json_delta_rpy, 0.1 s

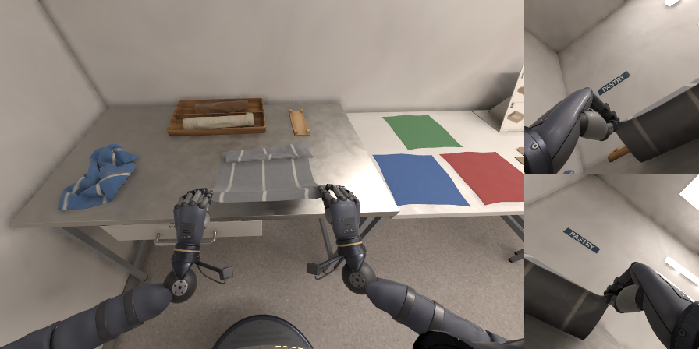R 460 -193 979, 96 12 -25, 25 3 97, 0, tips 13 41 124, 21 50 125, 2 47 126, -12 47 122, -27 49 109. L 463 127 979, 95 -15 -26, -26 4 -97, 0, tips 14 -38 124, 21 -48 125, 5 -49 126, -12 -47 122, -28 -49 109. Base. Head -3 49. Camera 128 -4 1437, 66 -3 -75, -5 -100 0

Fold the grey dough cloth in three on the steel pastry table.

{"right": {"position": {"x": 8.2, "y": 0.0, "z": 15.9}, "rotation": {"roll": -0.2, "pitch": 1.7, "yaw": 0.0}}, "left": {"position": {"x": 6.9, "y": -0.2, "z": 16.2}, "rotation": {"roll": 0.3, "pitch": 2.0, "yaw": 0.0}}}
